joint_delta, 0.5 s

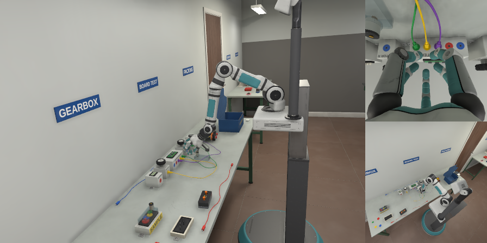R joints -17 53 116 24 -35 -41, 640 114 109, 70 -3 -71, 60 55 57, 36, tips 0 -26 146, 25 -8 146, 16 21 147, -15 21 146, -24 -8 147. Torso joints 833. Base. Camera -27 1761 843, 37 -89 -28, -93 -36 -8

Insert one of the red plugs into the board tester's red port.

R381441577854466450501t500499501i500500500m500500500r500500500l500500500 B500500500
